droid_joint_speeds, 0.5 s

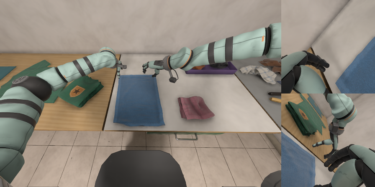R joints 116 57 -118 104 -7 1 102, 554 -49 966, 27 21 -94, 34 89 30, 40, tips 13 13 104, 17 65 105, 3 66 105. L joints 76 45 -63 82 71 -78 78, 648 140 891, 0 0 -100, -100 4 0, 75, tips 13 4 105, 17 -83 105, 4 -83 105. Torso joints 215. Base. Head 0 45. Camera 156 0 1328, 58 0 -81, 0 -100 0

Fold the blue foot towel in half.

[-0.76, -0.41, 1.15, -0.54, 1.48, -1.57, -0.57, 0.51, 0.000, 0.000, 0.000, 0.000, 0.000, 0.000, 0.000, 0.000, 0.000, 0.00, 0.00, 0.01, 0.01, 0.00, -0.01, 0.00, 0.07, 0.000, 0.000, 0.000, 0.000, 0.000, 0.000, 0.000, 0.000, 0.000, 0.000, 0.000, 0.000, 0.000, 0.00, 0.00]
